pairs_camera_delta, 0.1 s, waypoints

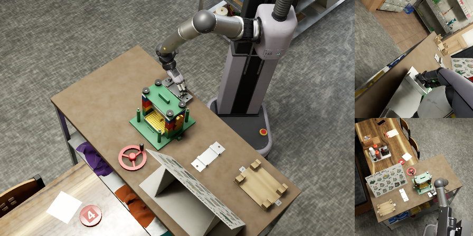R 0 -146 2014, -7 59 80, 68 62 -39, 81, tips 8 -8 103, 18 94 102, 4 91 104, -12 97 100. Base. Camera 1646, 6 -54 -84

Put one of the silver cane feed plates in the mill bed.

position x=+3 y=-12 z=-31 rotation rx=+0.3 ry=+0.2 rz=-0.1 grip=-8 thumb thumb_x=-1 thumb_y=+22 thumb_z=+2 index index_x=+0 index_y=-2 index_z=+1 middle middle_x=+0 middle_y=-18 middle_z=+1 ring ring_x=+0 ring_y=+0 ring_z=+0 | base forward=+0 left=+0 turn_left=+0.0
